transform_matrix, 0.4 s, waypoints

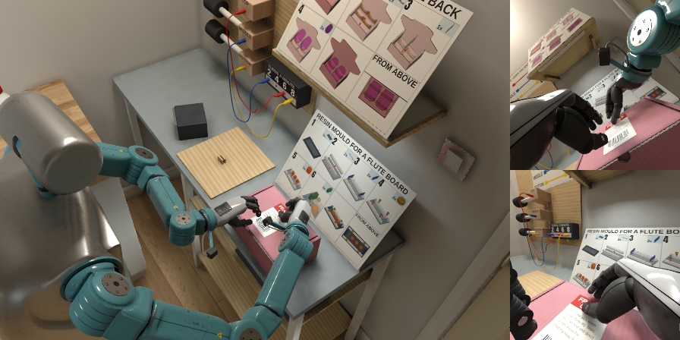R 620 -99 128, 3 71 -70, 96 17 22, 19, tips 16 31 124, 21 64 126, 4 66 125. L 510 -85 160, 63 -6 -77, -77 -9 -63, 18, tips 15 -29 124, 22 -62 125, 4 -62 125. Base. Camera 75 -705 1204, 39 55 -74, 83 -56 2
right matrix: -0.274 0.961 0.033 0.620 0.684 0.170 0.709 -0.099 0.676 0.217 -0.704 0.128; gripper: 0.019; thumb: 0.016 0.031 0.124; index: 0.021 0.064 0.126; middle: 0.004 0.066 0.125
left matrix: 0.029 -0.772 0.634 0.510 -0.994 -0.088 -0.061 -0.085 0.103 -0.629 -0.771 0.160; gripper: 0.018; thumb: 0.015 -0.029 0.124; index: 0.022 -0.062 0.125; middle: 0.004 -0.062 0.125
base: 0.000 0.000 0.000

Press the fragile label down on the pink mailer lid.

right matrix: -0.214 0.976 0.029 0.614 0.696 0.132 0.705 -0.099 0.685 0.171 -0.708 0.125; gripper: 0.040; thumb: 0.014 0.019 0.124; index: 0.021 0.069 0.126; middle: 0.004 0.073 0.126
left matrix: -0.172 -0.697 0.696 0.514 -0.984 0.097 -0.146 -0.035 0.034 -0.710 -0.703 0.194; gripper: 0.050; thumb: 0.015 -0.013 0.124; index: 0.021 -0.079 0.125; middle: 0.004 -0.079 0.125
